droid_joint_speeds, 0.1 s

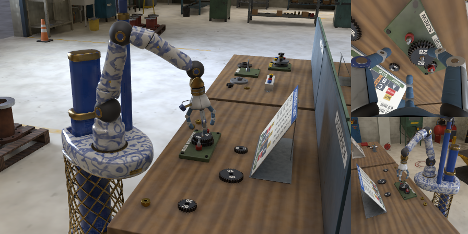R joints -16 9 41 116 -8 48 -91, 305 325 982, 10 13 -99, -88 48 -2, 86, tips 0 -52 147, 44 26 147, -44 25 146. Torso joints 488. Base. Camera 1532 -662 1648, -77 53 -37, 56 83 1

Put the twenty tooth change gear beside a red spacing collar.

[0.50, -0.55, -0.38, 0.56, 0.63, -0.81, -0.77, 0.41, 0.000, 0.000, 0.000, 0.000, 0.000, 0.000, 0.000, 0.000, 0.000, 0.000, 0.000, 0.000, 0.00]
